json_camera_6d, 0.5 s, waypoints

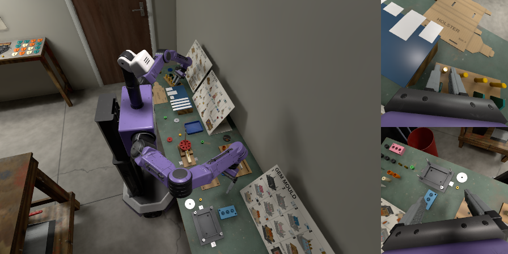R 150 296 1012, -37 86 35, -80 -48 35, 94. L -139 -390 1750, -51 78 36, -63 -62 47, 24. Base. Camera 1171, 4 -63 -78
{"right": {"position": [0.150, 0.296, 1.012], "rotation": [-0.474, 0.150, -0.868, -0.800, -0.484, 0.354], "gripper": 0.094}, "left": {"position": [-0.139, -0.390, 1.750], "rotation": [-0.591, -0.017, -0.807, -0.625, -0.623, 0.470], "gripper": 0.024}, "base": [0.000, 0.000, 0.000]}

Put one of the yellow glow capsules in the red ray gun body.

{"right": {"position": [0.150, 0.296, 1.012], "rotation": [-0.474, 0.150, -0.868, -0.801, -0.484, 0.354], "gripper": 0.094}, "left": {"position": [-0.142, -0.386, 1.752], "rotation": [-0.592, -0.015, -0.806, -0.625, -0.623, 0.470], "gripper": 0.000}, "base": [0.000, 0.000, 0.000]}
